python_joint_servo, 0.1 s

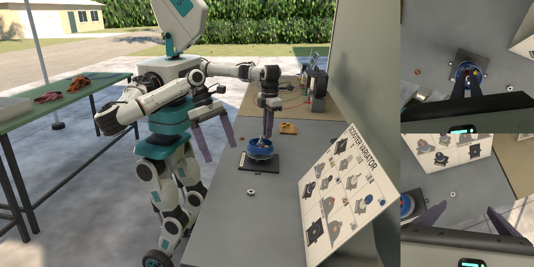R joints 72 73 -53 125 -106 98 62, 449 -353 189, 41 -11 -91, -27 -96 0, 126. L joints 89 -3 -76 57 -99 101 100, 529 -34 140, 0 0 -100, 66 -75 0, 13. Torso joints 369. Base. Camera 781 -1136 625, -43 81 -40, 89 45 -3
right.servo_j([1.257, 1.279, -0.922, 2.187, -1.842, 1.712, 1.075])
right.gripper.move(0.126)
left.servo_j([1.552, -0.048, -1.322, 0.993, -1.727, 1.769, 1.747])
left.gripper.move(0.013)
torso.move(0.369)
base.move(0.000, 0.000, 0.000)

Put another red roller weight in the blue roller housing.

right.servo_j([1.256, 1.281, -0.921, 2.186, -1.841, 1.710, 1.074])
left.servo_j([1.524, -0.042, -1.338, 1.004, -1.742, 1.738, 1.748])
left.gripper.move(0.000)
